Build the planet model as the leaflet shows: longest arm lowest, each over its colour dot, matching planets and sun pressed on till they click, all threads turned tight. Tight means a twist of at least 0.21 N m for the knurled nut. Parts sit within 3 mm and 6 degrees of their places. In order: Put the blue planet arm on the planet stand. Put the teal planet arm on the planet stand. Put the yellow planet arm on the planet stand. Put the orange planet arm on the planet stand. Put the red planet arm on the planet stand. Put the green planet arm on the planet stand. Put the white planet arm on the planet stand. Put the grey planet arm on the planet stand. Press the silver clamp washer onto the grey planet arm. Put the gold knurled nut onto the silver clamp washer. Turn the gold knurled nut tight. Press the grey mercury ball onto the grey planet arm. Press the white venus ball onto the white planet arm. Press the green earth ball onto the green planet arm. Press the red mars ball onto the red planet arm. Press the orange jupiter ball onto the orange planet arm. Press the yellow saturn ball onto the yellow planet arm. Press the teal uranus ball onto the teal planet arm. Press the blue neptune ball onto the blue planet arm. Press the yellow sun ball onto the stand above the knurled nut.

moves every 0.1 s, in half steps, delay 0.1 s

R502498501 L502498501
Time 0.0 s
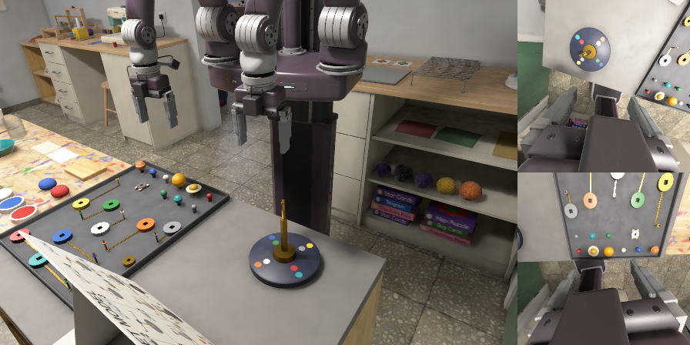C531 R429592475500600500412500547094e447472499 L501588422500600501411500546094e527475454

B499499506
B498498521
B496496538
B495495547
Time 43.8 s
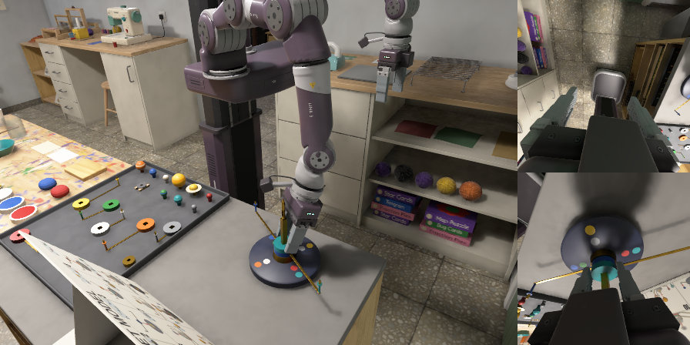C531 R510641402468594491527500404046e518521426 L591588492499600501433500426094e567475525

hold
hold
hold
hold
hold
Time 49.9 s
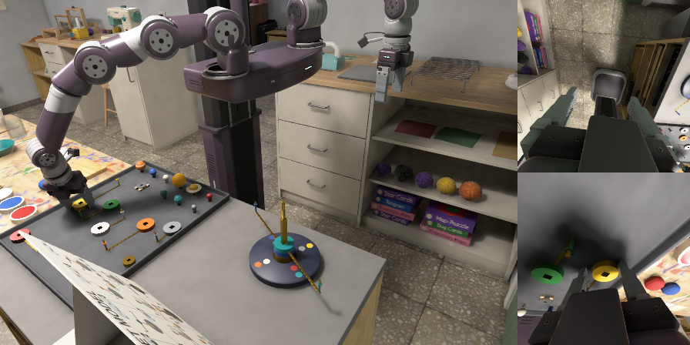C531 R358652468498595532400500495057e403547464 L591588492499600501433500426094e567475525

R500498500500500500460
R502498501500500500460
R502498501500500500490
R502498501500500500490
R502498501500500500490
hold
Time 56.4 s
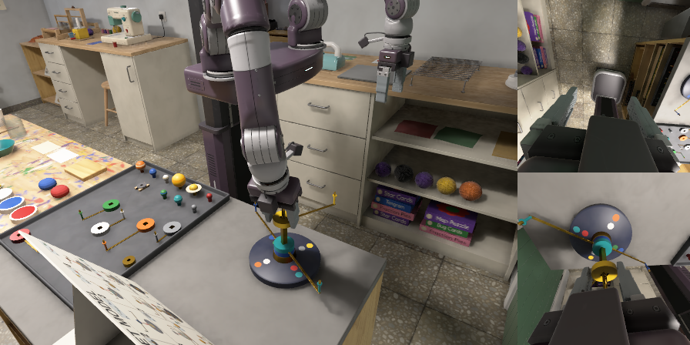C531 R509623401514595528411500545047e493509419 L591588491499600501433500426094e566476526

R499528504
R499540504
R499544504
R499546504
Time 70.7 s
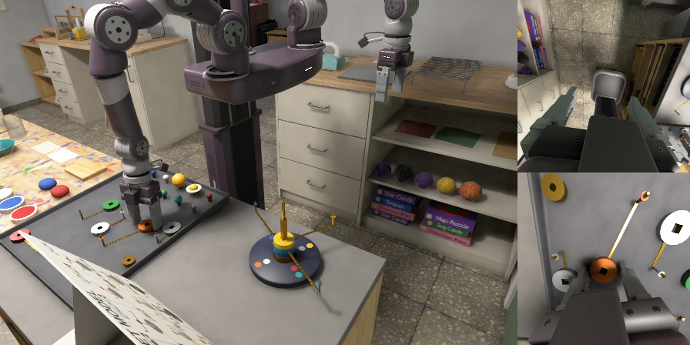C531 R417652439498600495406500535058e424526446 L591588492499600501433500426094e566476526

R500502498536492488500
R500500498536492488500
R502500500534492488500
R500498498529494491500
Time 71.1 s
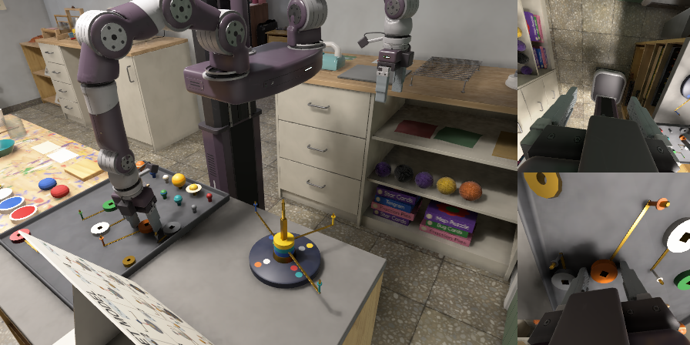C531 R417652438506598518405500530058e424528438 L591588491499600501433500426094e566476526

R500498500523496493500
R500498500514498497500
hold
hold
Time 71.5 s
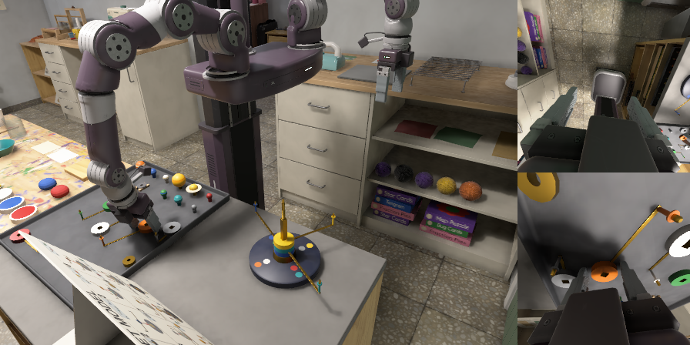C531 R416652438509594532404500528058e426532434 L591588492499600501433500426094e566476526

hold
R502498501500500500460
R502498501500500500460
R500500502500500500460
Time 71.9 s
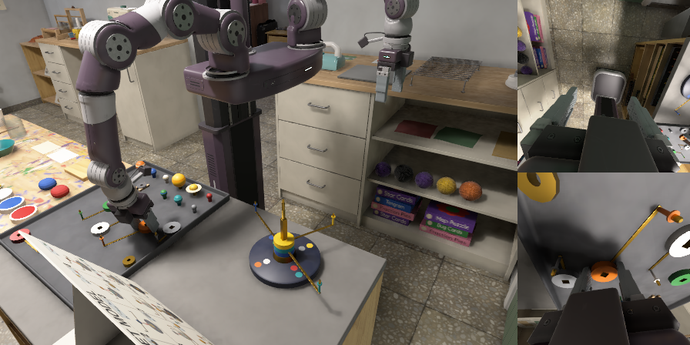C531 R417652438509594532404500528047e426532434 L591588492499600501433500426094e566476526

R500498502500500500490
R500498502500500500490
R500498502498500500490
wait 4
R510486491
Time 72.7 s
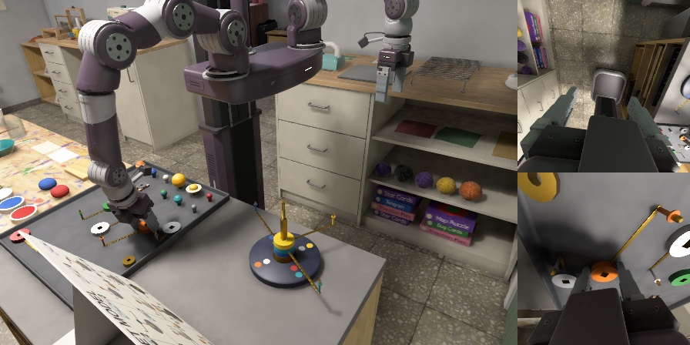C531 R417652438509595531404500528047e426532434 L591588492499600501433500426094e566476526

R526468480500502500500
R549440464500504500500
R569420451500504498500
R582406444501506498500
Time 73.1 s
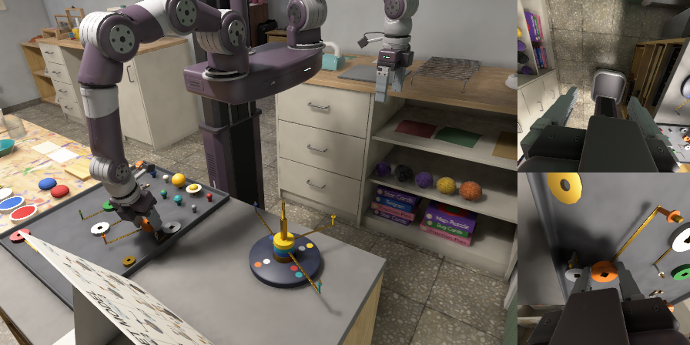C531 R424644432509595531404499529047e434522429 L591588492499600501433500426094e566476526

R588404445501506498500
R590404444500508498500
R591404448500508498500
R595406451501506498500
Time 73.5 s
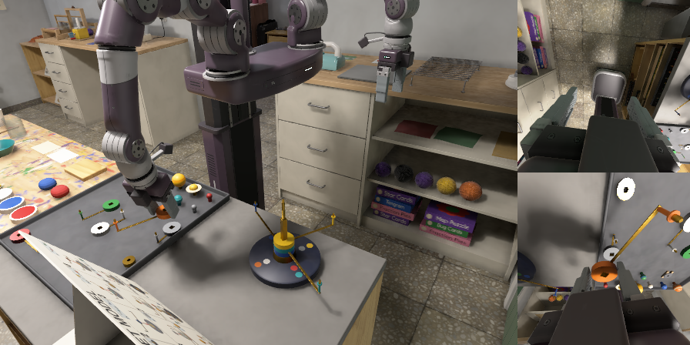C531 R442625420510595530406499533047e450505427 L591588492499600501433500426094e566476526

R600410454501506498500
R608424454500508498500
R617440456499508496500
R626464459501508496500
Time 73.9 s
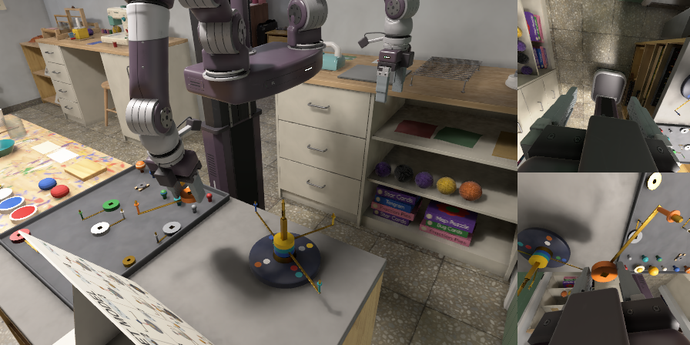C531 R463608411511595530407499538047e467494427 L591588492499600501433500426094e566476526

R631482462501508498500
R626494469500508498500
R615496475498508499500
R585496486
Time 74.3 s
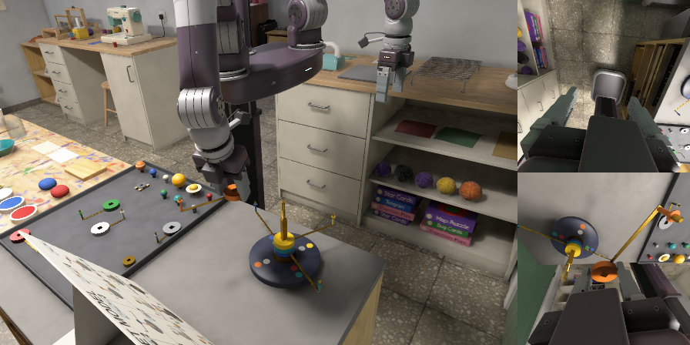C531 R489605403513595530410499543047e482495425 L591588491499600501433500426094e566476526

R554496494500504498500
R524496498
hold
R500496502
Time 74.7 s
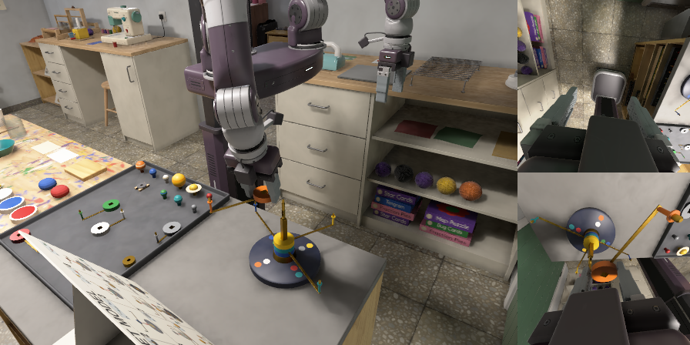C531 R499605401514595529411500545047e486496425 L591588492499600501433500426094e566476526

hold
R503496503
R513498503
R525500502
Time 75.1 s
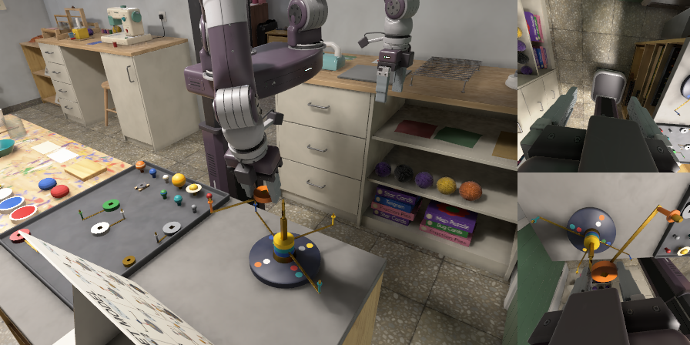C531 R500605401515595529411500545047e487496425 L591588492499600501433500426094e566476526

R536502504500498500500
R538502504
R532500505
R521500503
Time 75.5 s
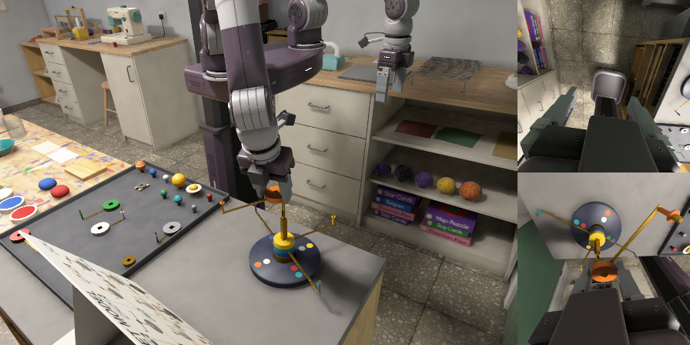C531 R507606401514595529410500544047e491497425 L591588491499600501433500426094e566476526

R511508504
R503520503
R499530502
R499536502
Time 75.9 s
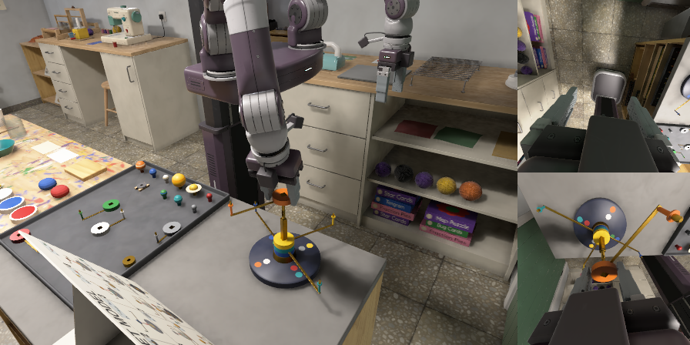C531 R509609401514594530410500544047e493500424 L591588492499600501433500426094e566476526

R499542502
R499546504
R499536502
R500524502
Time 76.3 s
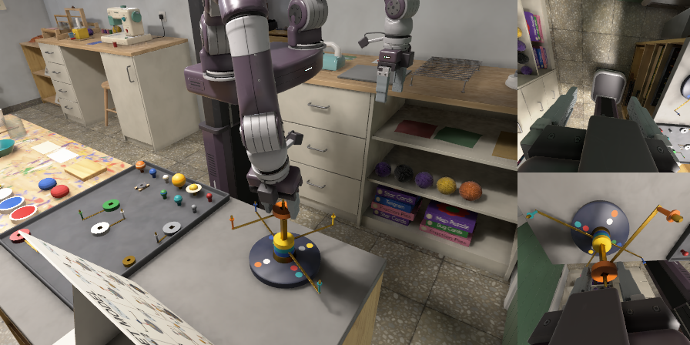C531 R509619401514594530410500544047e493508421 L591588491499600501433500426094e566476526

R500514502
R501512504
hold
hold
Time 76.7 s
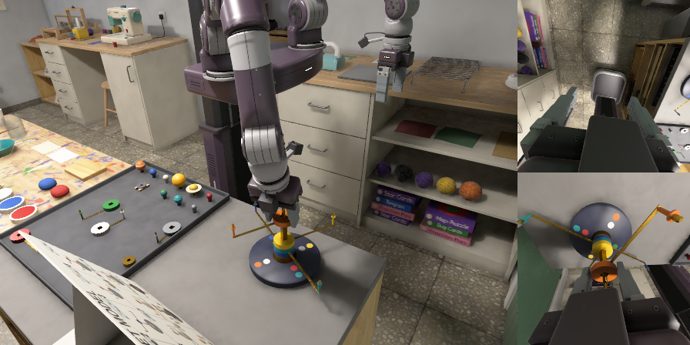C531 R509623401514595529410500544047e494510420 L591588492499600501433500426094e566476526

hold
R499516504
R499536504
R499548502
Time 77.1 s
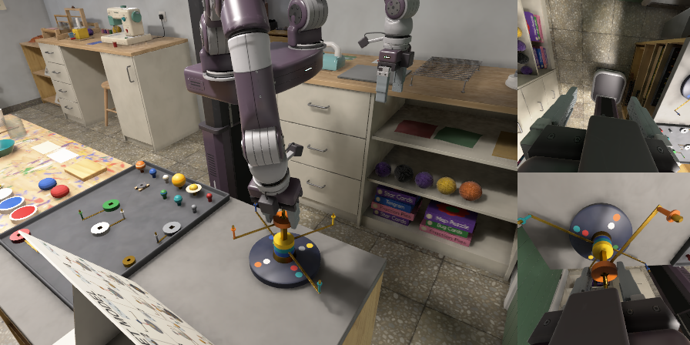C531 R509625401514595529410500544047e494513419 L591588492499600501433500426094e566476526

R499548502
R499538502
R499522502
R499508502
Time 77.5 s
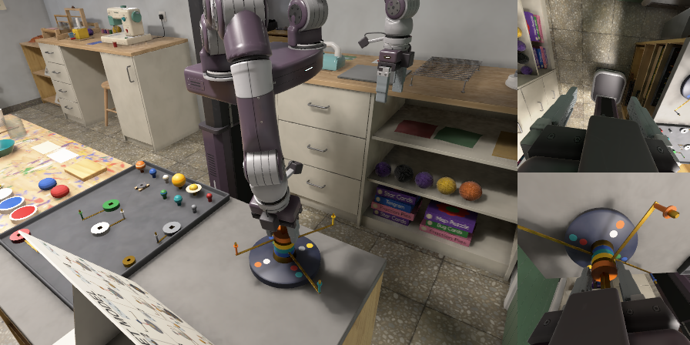C531 R509635401514594530410500544047e494520417 L591588491499600501433500426094e566476526

hold
hold
hold
R501500504500500500511
hold
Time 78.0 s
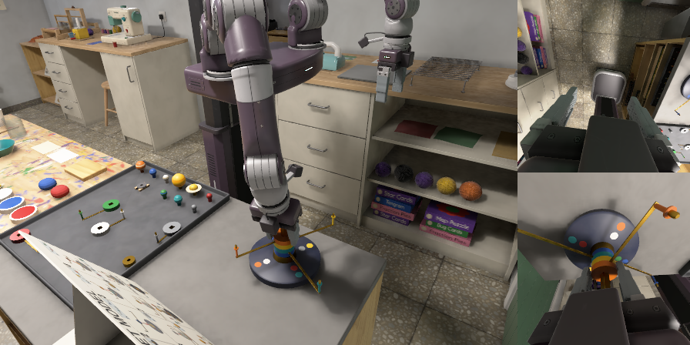C531 R509635401514594529410500544047e494521417 L591588492499600501433500426094e566476526

hold
hold
hold
R499498502
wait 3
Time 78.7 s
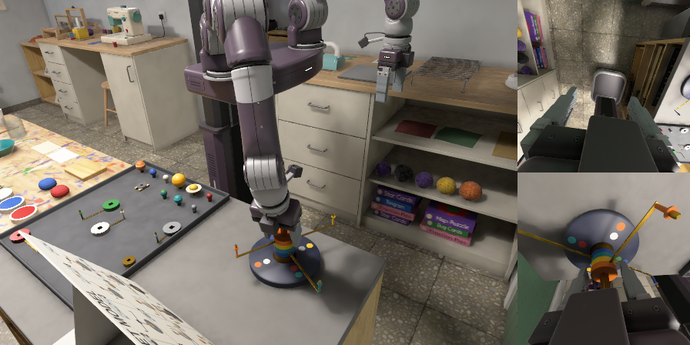C531 R509636401514594530410500544058e494521417 L591588492499600501433500426094e566476526

R500498502500500500460
R500498502500500500460
R499498502500498500460
R499498502498500500490
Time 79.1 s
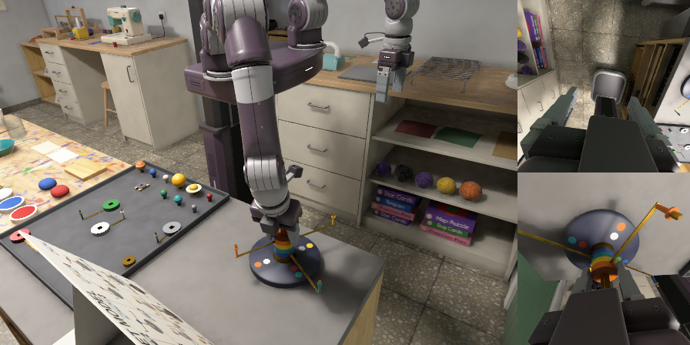C531 R509636401514594530410500544047e494521417 L591588492499600501433500426094e566476526

R499498502498500500490
R499498502500500500490
hold
hold
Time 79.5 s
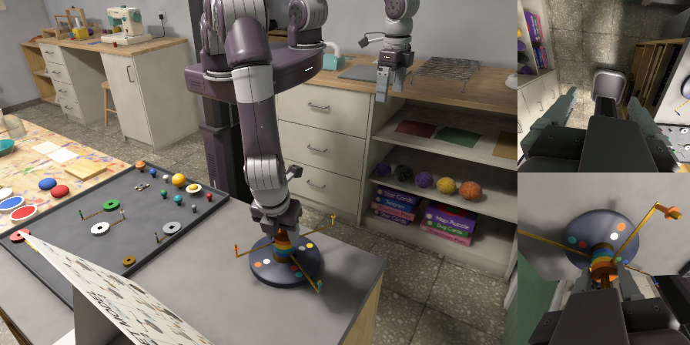C531 R509636401514594529410500544047e494521417 L591588492499600501433500426094e566476526

hold
hold
R499498502500504500500
R499498502500510500500
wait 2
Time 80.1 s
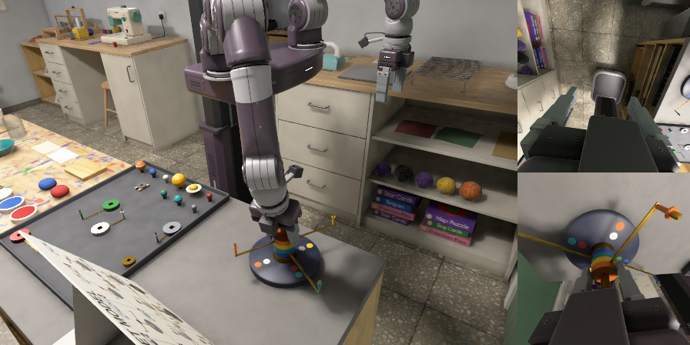C531 R509636401516594529412500548047e494521417 L591588492499600501433500426094e566476526

R499498502500500500511
hold
hold
hold
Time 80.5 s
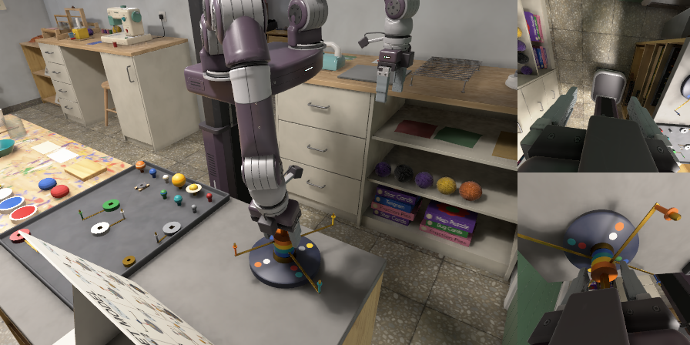C531 R509636401516594529412500548058e493521417 L591588491499600501433500426094e566476526

R501496504
hold
hold
hold
R500484502
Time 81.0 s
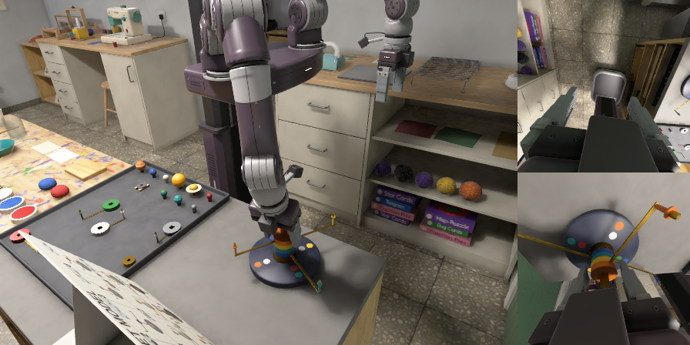C531 R509636401516594529412500548058e494521417 L591588492499600501433500426094e566476526

R500466502
R500438502
R499414502
R495396503500498500500
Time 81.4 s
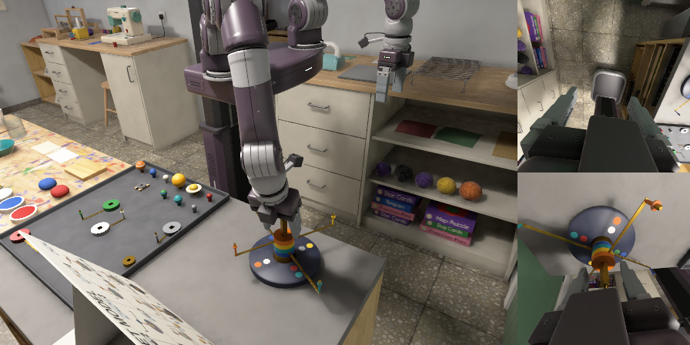C531 R509624401516595529412500548058e493511419 L591588491499600501433500426094e566476526

R485394506500496500500
R459412509500486500500
R428436517502476500500
R397464524502464500500
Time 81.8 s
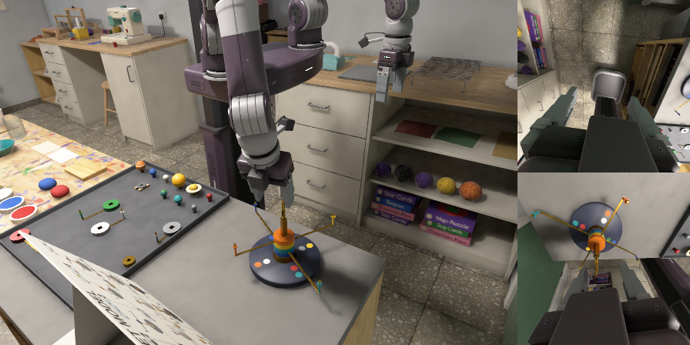C531 R501607403513595529408501540058e487496426 L591588492499600501433500426094e566476526

R375484527502456500500
R365496529500454502500
R362498532500454502500
R362498532500452502500
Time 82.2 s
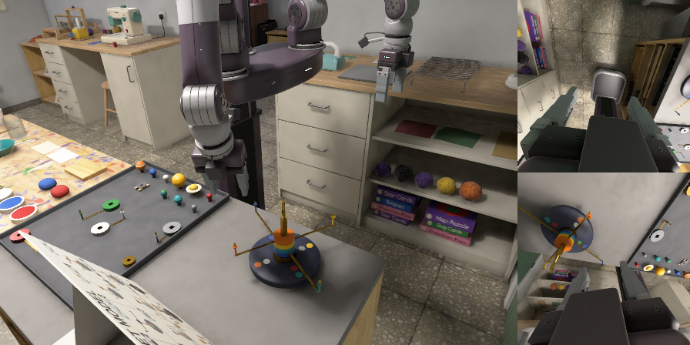C531 R474605408505595532400502510058e474493428 L591588491499600501433500426094e566476526

R364500532501452504500
R363500530501452504500
R363498528500452502500
R361498528499452502500
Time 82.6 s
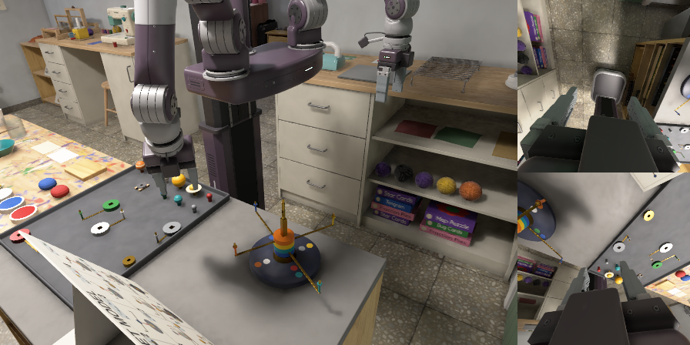C531 R449605413495595532402502480058e464493430 L591588492499600501433500426094e566476526

R361498528499452502500
R363498528499452504500
R363498528499452504500
R363498528499452504500
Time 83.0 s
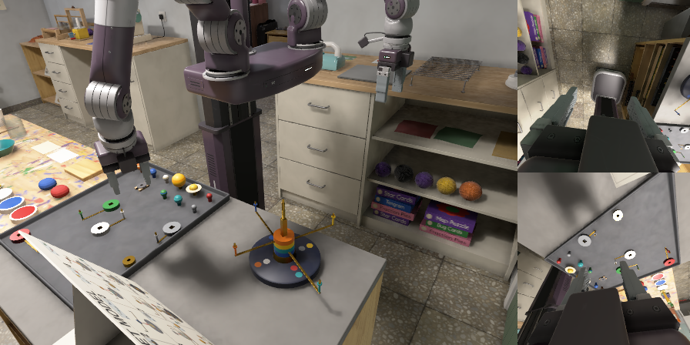C531 R417605419484595527416501445058e446493436 L591588492499600501433500426094e566476526

R363498528500452502500
R363498528500454502500
R362498526499454504500
R362498526499452504500
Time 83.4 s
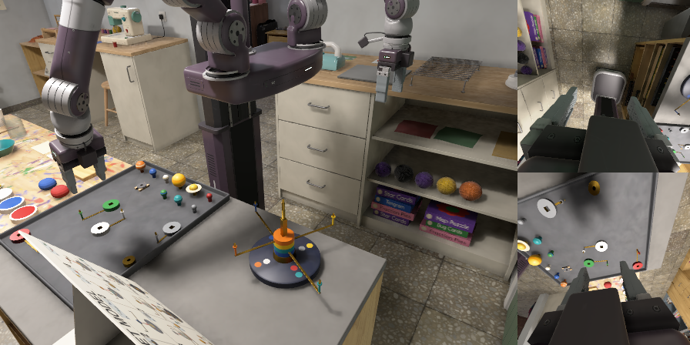C531 R389605424476595520439501421058e433496442 L591588492499600501433500426094e566476526

R365500527499452502500
R367504527499452502500
R364510525499452504500
R368530524499454504500
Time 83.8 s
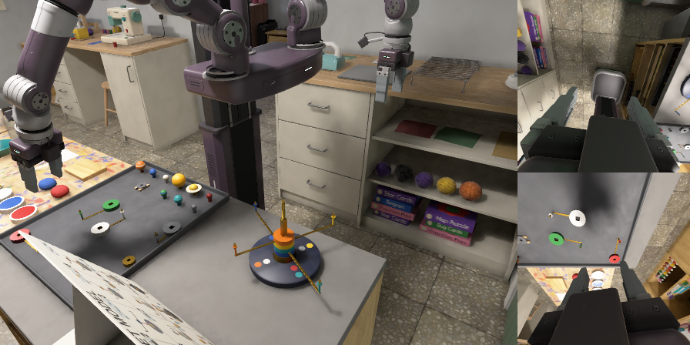C531 R361606429471595510469501405058e419504450 L591588492499600501433500426094e566476526

R374550525499458502500
R387570524499460502500
R398576522499464504500
R426564517499472504500
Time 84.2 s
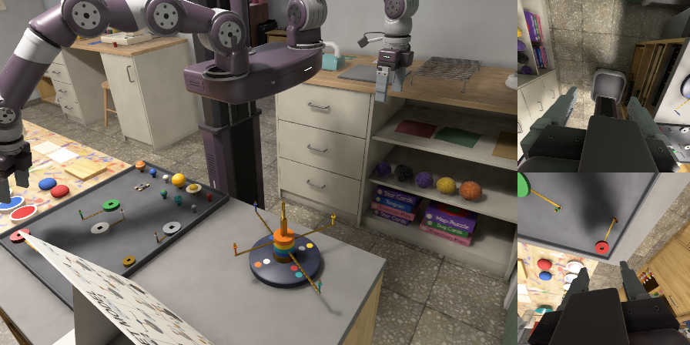C531 R337620433469595502497501400058e407526456 L591588492499600501433500426094e566476526

R451542511499482504500
R477520505
R492506502499496502500
R500498500499498502500
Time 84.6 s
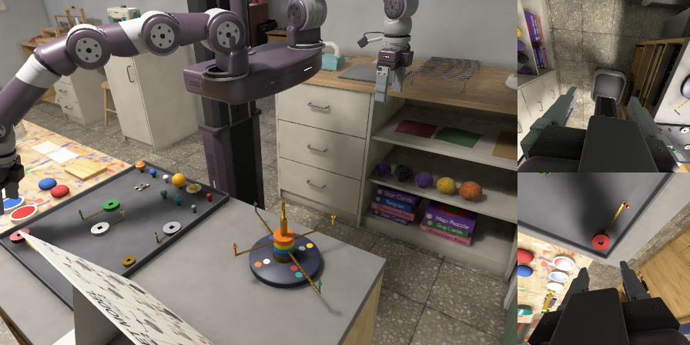C531 R331625434469595499505500400058e404537458 L591588492499600501433500426094e566476526

hold
hold
hold
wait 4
R502502501 L502504501
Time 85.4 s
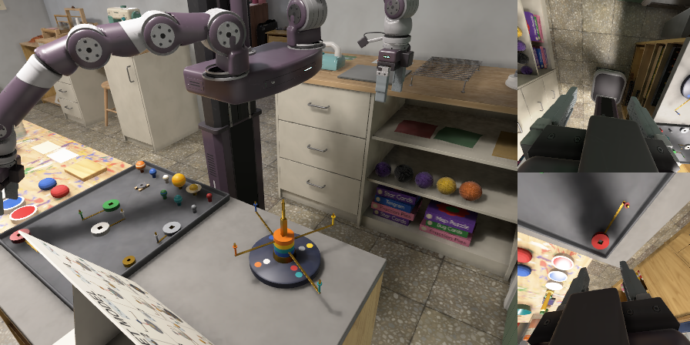C531 R331625434468595498505500400058e404536458 L591588492499600501433500426094e566476526

R502516501e500518498 L502518501e500518500
R502532500e500536498 L502534501e500534500
R504546499e500550498 L502546501e500544498
R502548500e500552500 L502550500e503546495
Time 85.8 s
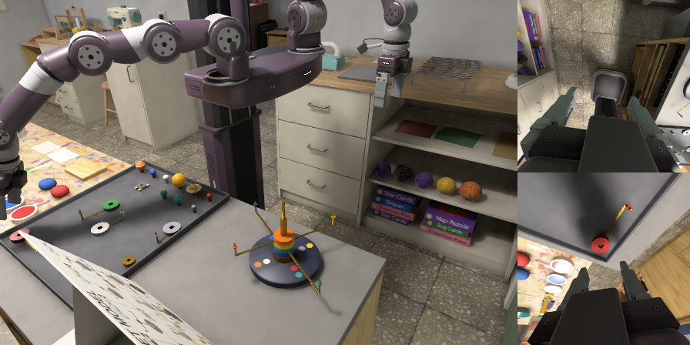C531 R331632434468595498505500400058e404543458 L591595492499600501433500426094e567482526

R502546501e500550500 L502548501e501546496
R502540501e500546500 L502542501e500542500
R502530501e500536500 L500532502e497536503
R500516502e500522500 L500518502e493526506
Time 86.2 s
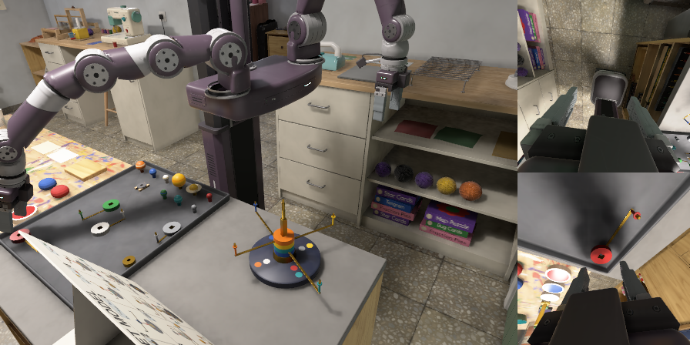C531 R331641434468595498505500400058e404552458 L591604492499600501433500426094e567491525

hold
R502498501
hold
hold
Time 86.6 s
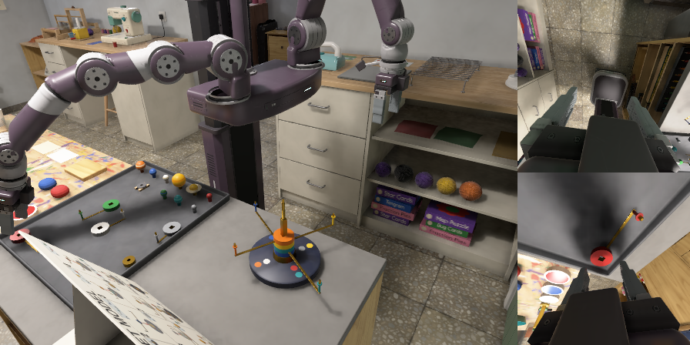C531 R331642434468595498505500400058e404552458 L591604492499600501433500426094e566492526

R503514503
R503528505
R503538505
R503540505
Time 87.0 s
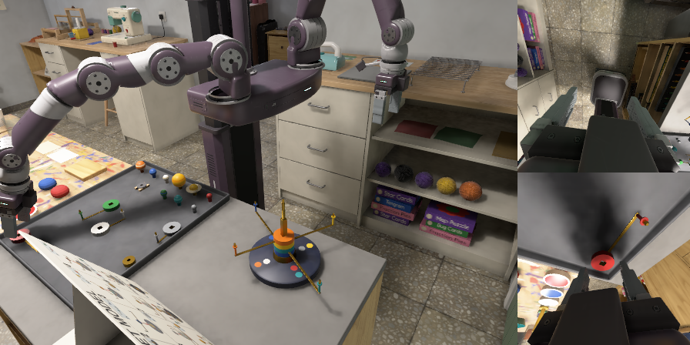C531 R331647435468595498505500400058e404557458 L591604492499600501433500426094e566492526

R503532503
R500518502
R500506502
R502500501
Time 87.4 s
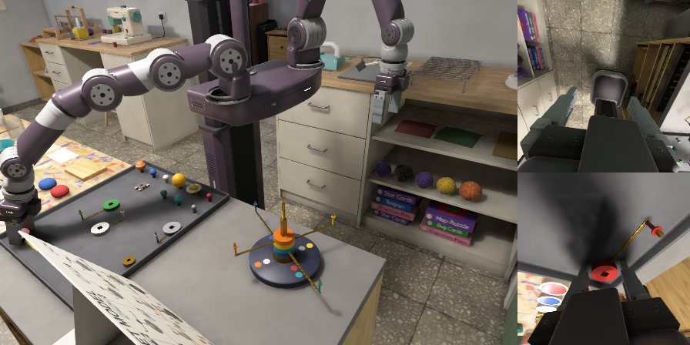C531 R331652435468595498505500400058e404562459 L591604492499600501433500426094e566492526

hold
hold
R502498501500500502460
R502498501500500500460
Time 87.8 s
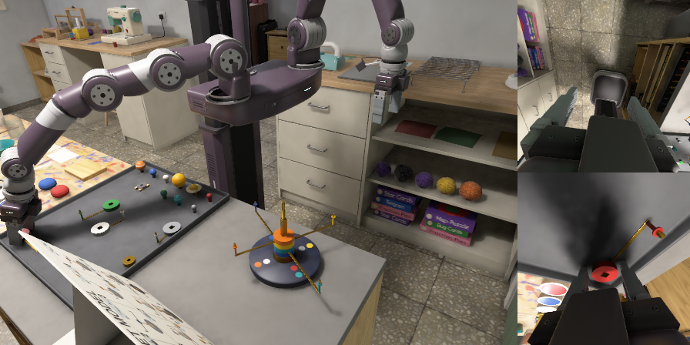C531 R331652435467595498505500400050e404562458 L591604492499600501433500426094e566492526

R502498501500500500460
R502498501500500500490
R502498501500500500490
R502498501500500500490
hold
